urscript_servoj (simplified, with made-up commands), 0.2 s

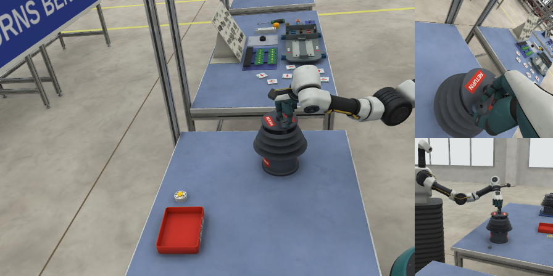R joints 58 15 60 -30 -110 72, 561 -469 224, -1 1 -100, -12 -99 0, 13, tips 15 27 124, 15 66 125, 6 44 71, -10 40 62, -21 39 56. Torso joints 345. Base. Camera 1222 419 923, -32 -77 -56, -88 46 -12
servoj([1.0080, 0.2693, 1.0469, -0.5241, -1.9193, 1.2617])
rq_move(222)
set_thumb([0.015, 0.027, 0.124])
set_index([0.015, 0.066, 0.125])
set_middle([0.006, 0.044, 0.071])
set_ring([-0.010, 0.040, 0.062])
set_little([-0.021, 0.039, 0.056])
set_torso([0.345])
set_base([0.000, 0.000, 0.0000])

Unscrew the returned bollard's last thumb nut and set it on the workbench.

servoj([0.8609, 0.3395, 1.3416, -0.3146, -1.8112, 0.8721])
rq_move(255)
set_thumb([0.016, 0.036, 0.122])
set_index([0.017, 0.053, 0.122])
set_middle([0.006, 0.044, 0.068])
set_ring([-0.010, 0.040, 0.060])
set_little([-0.020, 0.039, 0.054])
set_base([0.000, 0.000, 0.0007])
